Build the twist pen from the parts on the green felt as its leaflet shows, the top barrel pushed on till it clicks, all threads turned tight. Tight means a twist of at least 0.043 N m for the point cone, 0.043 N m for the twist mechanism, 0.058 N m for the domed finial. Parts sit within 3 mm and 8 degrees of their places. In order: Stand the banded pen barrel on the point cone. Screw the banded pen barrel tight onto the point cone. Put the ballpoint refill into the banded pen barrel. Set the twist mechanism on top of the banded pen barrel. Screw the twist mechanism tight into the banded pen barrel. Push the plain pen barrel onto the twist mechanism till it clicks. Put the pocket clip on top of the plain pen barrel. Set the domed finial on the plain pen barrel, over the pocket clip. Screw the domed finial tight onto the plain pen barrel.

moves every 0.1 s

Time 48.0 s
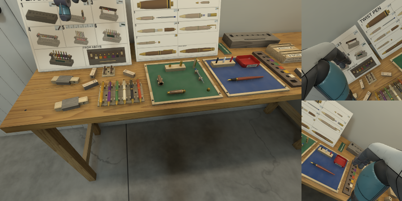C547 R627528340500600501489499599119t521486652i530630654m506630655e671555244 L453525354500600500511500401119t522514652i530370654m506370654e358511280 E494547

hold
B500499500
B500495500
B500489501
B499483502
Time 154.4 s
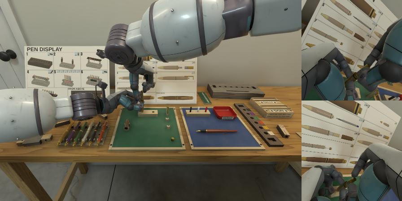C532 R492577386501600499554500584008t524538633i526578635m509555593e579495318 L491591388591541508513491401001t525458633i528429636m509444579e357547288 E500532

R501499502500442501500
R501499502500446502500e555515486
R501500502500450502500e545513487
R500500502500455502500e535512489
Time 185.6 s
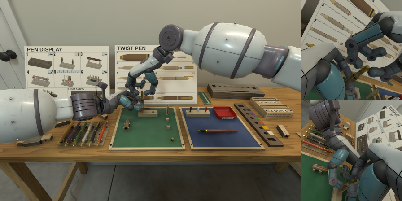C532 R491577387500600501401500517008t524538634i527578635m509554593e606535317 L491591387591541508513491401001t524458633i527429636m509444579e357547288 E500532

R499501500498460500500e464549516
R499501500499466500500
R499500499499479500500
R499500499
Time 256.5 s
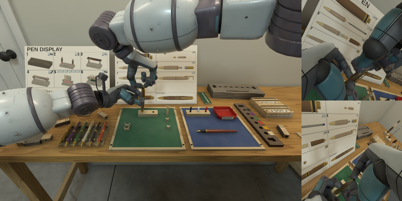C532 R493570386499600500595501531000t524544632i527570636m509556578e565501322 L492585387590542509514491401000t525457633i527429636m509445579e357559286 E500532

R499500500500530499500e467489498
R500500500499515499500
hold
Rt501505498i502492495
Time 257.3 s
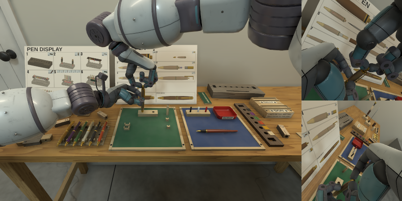C532 R493569386500600500600500504000t525543633i527570636m509556578e556498322 L492584387590542509514491401000t525457633i527429636m509445579e356559286 E500532

Rt500500499
R500500500t500499500i500501500
Ri500501500
Rt500497500i500504499
Rt500492501i499509499m500499504
Rt500493500i499507499m500498508
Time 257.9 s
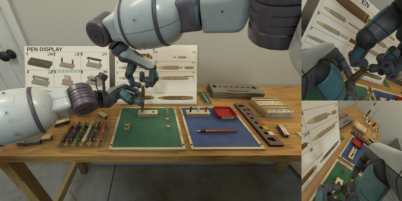C532 R493569386500600500600500504004t524541633i527574636m509556579e556498322 L492584387590542509514491401000t525457633i527429636m509445579e356559286 E500532

Rt500497500i499503499m500498509
R500500500500498500500t500501500m500500509
R500500500500487500500
R500500500500474500500m499501504e519490495
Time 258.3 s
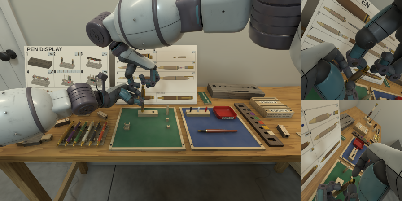C532 R493570386500600500599500510009t524537633i526579635m509554591e557497321 L492584387590542509514491401000t525457633i527429636m509445579e356559286 E500532

R501500500500460500500
R502499501500450501500m500500501e545486489
R502499501500445501500
R502499501500444501500e559496486
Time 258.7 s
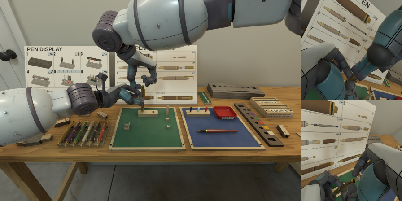C532 R493570386501600499574500567009t524537633i526579635m509555592e573493318 L492584387590542509514491401000t525457633i527429636m509445579e356559286 E500532

R501500500500443501500
R501500501500444501500e561511486
R501500501500446502500e558516486
R501500502500448502500
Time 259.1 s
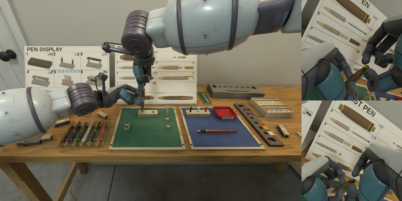C532 R493570386502600500507500600009t524537633i526579635m509555593e594496313 L492584387590542509514491401000t525457633i527429636m509445579e356559286 E500532

R501500501500452502500e544525490
R501501501499456502500
R500500502499459502500
R500501502499461502500e516528501 Lt505482493i505523482
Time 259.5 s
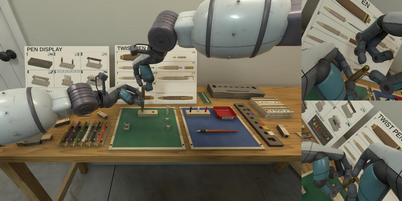C532 R493569386502600500453501588009t524537633i526579635m509555593e608506311 L492584387590542509514491401000t525457633i527429636m509445579e356559286 E500532

R499501502499462502500
R499500501499462501500e505544510
R499501501499461501500
R500502501498461501500
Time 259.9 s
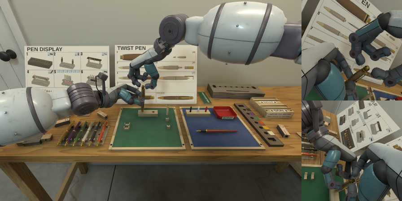C532 R493569387501600501415500552009t524537633i526579635m509554593e610521314 L492584387590543509514491401000t525457633i528429636m509445579e356559286 E500532

R499501501498459501500
R497500500499456500500e470535518
R497500500499453500500
R498501499498457500500
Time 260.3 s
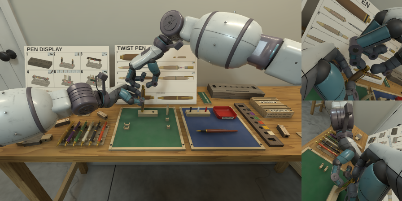C532 R492569387500600501401500488009t524537633i526579635m509555593e599534320 L492584387590543509514491401000t525457633i528429636m509445579e356559286 E500532

R498501499498463500500
R499500499499477499500
R499500499499490499500
hold
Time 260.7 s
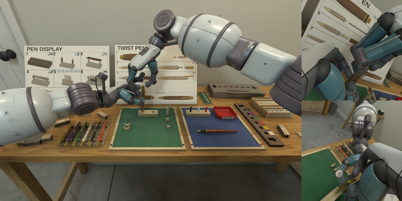C532 R492569387500600501411500455009t524537633i526579635m509554593e588537324 L492584387590542509514491401000t525457633i528429636m509445579e356559285 E500532

hold
hold
Rt500502500i500497500
Rt500504500i501496500
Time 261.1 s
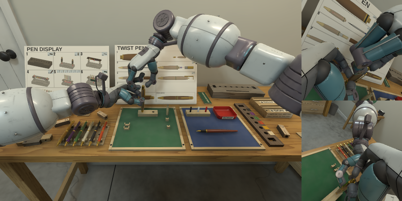C532 R492570387500600500411500455008t524538633i526578635m509554593e588537325 L492584387590542509514491401000t525457633i528429636m509445579e356559286 E500532

Rt500504500i501496500
Rt500503500i501495500
R500499500t500503500i500496500
Ri500496500
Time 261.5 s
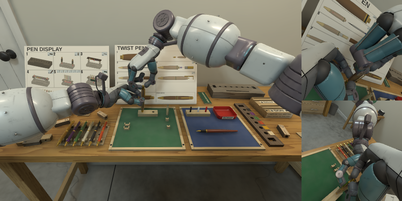C532 R492569387500600500411500455001t524542633i527573635m509555593e588537325 L492584387590542509514491401000t525457633i528429636m509445579e356559286 E500532

Rt500503500i500495500
Rt500504500i500501500
Rt500502499i500498499
Rt501505497i501494497m500500496
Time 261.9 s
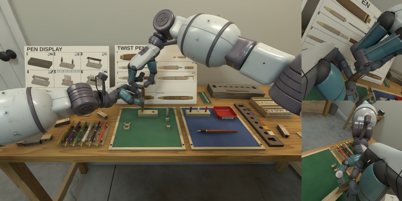C532 R492569387500600500411500455000t524544633i527572635m509555592e588536325 L492584387590542509514491401000t525457633i528429636m509445579e356559286 E500532

Rt501508495i502490495
Rm500500496
Rm500500496
Rt501505498i501494497m500500496
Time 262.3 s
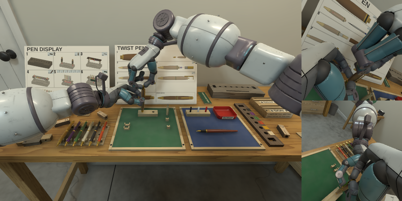C532 R492569387500600500411500455000t524544633i527571635m509555586e588536325 L492584387590542509514491401000t525457633i528429636m509445579e356559286 E500532

Rt501504499i501495498m500500496
Rm500500496
Rm500500496
Rm500500496
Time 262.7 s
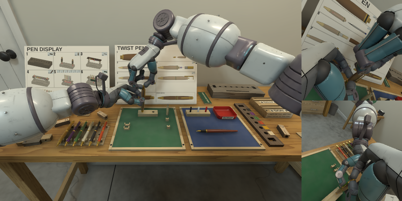C532 R492569387500600500411500455000t524544633i527571636m509555582e588536325 L492584387590542509514491401000t525457633i528429636m509445579e356559286 E500532

R500501500500506500500
R501501500500518500500m500501498
R502501500500531500500e534496488
R502501500501541500500t501506497i501494497
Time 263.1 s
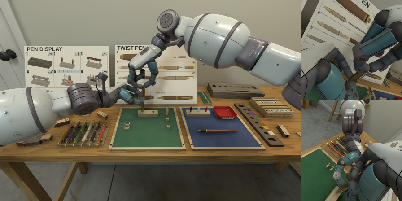C532 R492569387501600500403500475000t524544633i527570635m509556579e594536322 L492584387590542509514491401000t525457634i528429636m509445579e356559286 E500532

R502501500501546500500t501507497i501493496e542484481
R501500500501546501500t501508496i501492496
R501500500501544501500t501509496i501491496
R501500499501542501500t502510495i502490495e520472486
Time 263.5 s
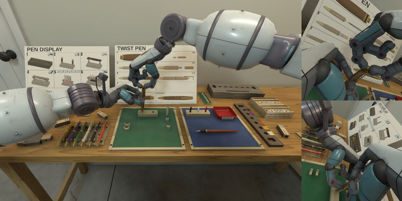C532 R493570387501600499410501543000t524544633i527570635m509556579e608529316 L492585388590542509514491401000t525457634i528429636m509445579e356559286 E500532

R501500499501541500500
R501500499501540500500
R500500499501541500500e497481498
R500500499501542500500
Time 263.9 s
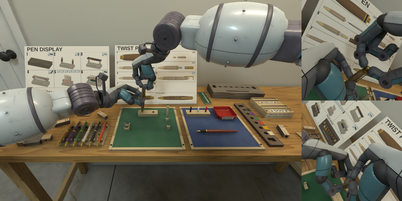C532 R493570387500600499446501584000t524544633i528570635m509556579e610519313 L492585387590542509514491401000t525457634i528429636m509445579e356559286 E500532

R500500499501544500500
R500500499501548499500e471478509
R499500499501552499500
R499500498501554498500e453478514
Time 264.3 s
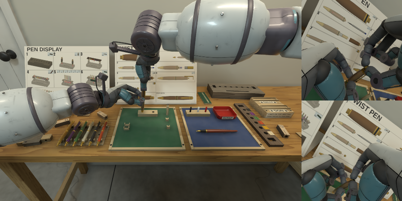C532 R493570386498600499510501600000t524544633i528570636m509556579e601512316 L492584387590543509514491401000t525457634i528429636m509445579e356559286 E500532

R499500498501555498500
R499500499500556498500e441488516
R498500499500557498500e438486513
R498500499500557498500e436477507
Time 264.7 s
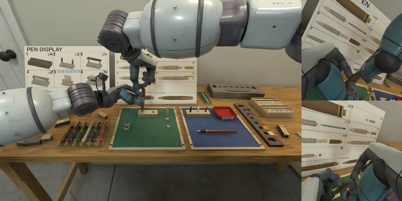C532 R493570386498600500570502572000t524544633i528570636m509556579e580507321 L492585387590543509514491401000t525457634i528429636m509445579e356559286 E500532

R498500498500556498500e436473502
R498500498499549498500e444480500
R499500499499539498500e455486499
R499500500499524498500e471491498
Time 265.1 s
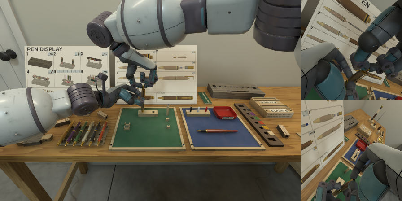C532 R493570385499600500600501508000t524545633i528570636m509556579e560499322 L492585387590542509514491401000t525457634i528429636m509445579e356559286 E500532

hold
R500500500500502499500
Rt502506497i501492495
Rt501503499i500495497
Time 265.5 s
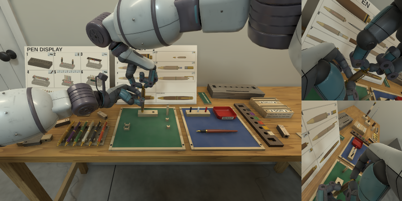C532 R493570386500600500600500504000t524545633i527570636m509556579e556497321 L492585387590542509514491401000t525457634i528429636m509445579e356559286 E500532

Rt500502499i500497498
Rt500501500i501500500
Rt500499500
Ri500501500
Rt500499500i500501500
Rt500499500i500502500
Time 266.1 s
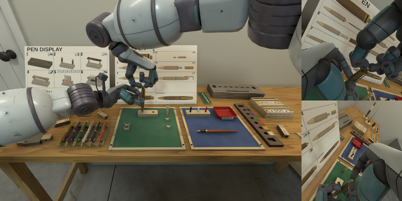C532 R493570386500600500600500504000t524543633i527572636m509556579e556497321 L492585387590542509514491401000t525457634i528429636m509445579e356559286 E500532

Rt500495500i499505500
Rt500494500i499508499m500499506
Ri499505499m500500507
Rt500499501m500500507
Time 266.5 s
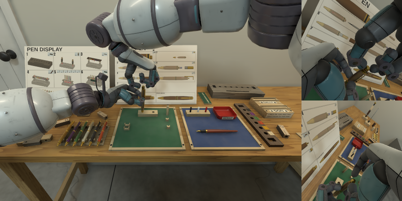C532 R493570386500600500600500504009t524538633i527579635m509555584e556497321 L492585387590542509514491401000t525457634i528429636m509445579e356559286 E500532

R500500499500494500500m500500507
R500500500500482500500m500499506
R501499500500468500500m500499505e526488493
R502499500500455501500
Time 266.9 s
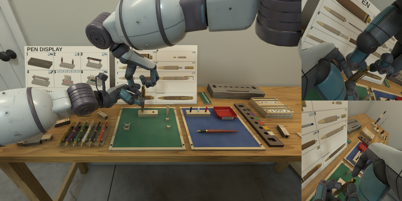C532 R493570386501600500597500526008t524538634i526579635m509554591e560495320 L492585387590542509514491401000t525457634i528429636m509445579e356559285 E500532

R502499500500447501500e549487488
R502499501500444501500
R501499501500444501500e560499486
R501499501500444501500
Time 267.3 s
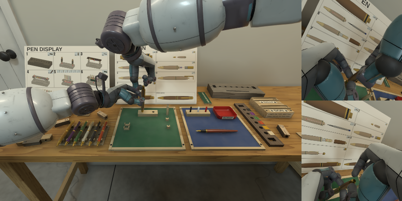C532 R493570386501600499553500585008t524538634i526579635m509554592e580492316 L492584387590542509514491401000t525457634i528429636m509445579e356559286 E500532

R501499501500444501500e560513486
R501500501500446502500
R501500501500449502500e549522488
R501501501499454502500
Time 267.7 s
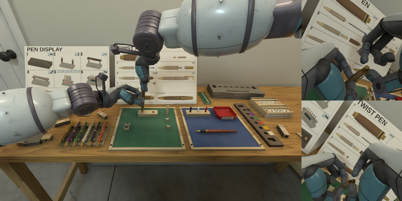C532 R493570386502600500482500598008t524538634i526579635m509554593e601499312 L492585387590542509514491401000t525457634i528429636m509445579e356559286 E500532

R500500502499457502500
R499499502499460502500e521528499
R500500502499462502500
R499499501499462502500
